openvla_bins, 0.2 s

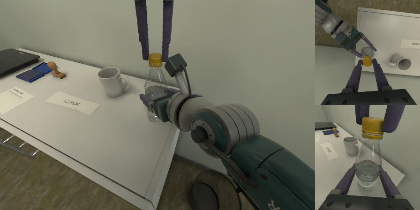R -10 -33 347, -40 -27 88, 90 -32 30, 61. L -4 -109 250, 1 68 73, -98 -14 14, 31. Camera 328, 0 -68 -73

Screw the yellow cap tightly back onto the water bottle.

128 128 128 128 128 128 164 129 128 128 128 154 158 4
